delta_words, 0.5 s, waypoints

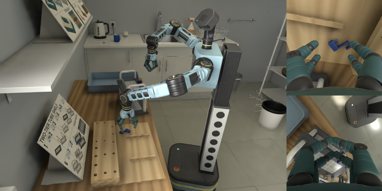R 71 597 1459, 0 100 0, 86 0 -51, 0, tips 19 -7 128, 19 2 126, -19 4 126, -19 -5 126. L -80 796 1022, 0 100 5, -95 2 -33, 67, tips 18 41 131, 19 -42 131, -19 -42 131, -19 42 131. Base. Camera 859, 1 49 87, 100 -2 0

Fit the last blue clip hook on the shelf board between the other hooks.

R right 0 open 3t500494503i500507503m500507503r500494503 L left 8 down 1 near 13 tipnear 2 ccw 23 close 1t500500500i500500500m500499500r500500500 B500500500
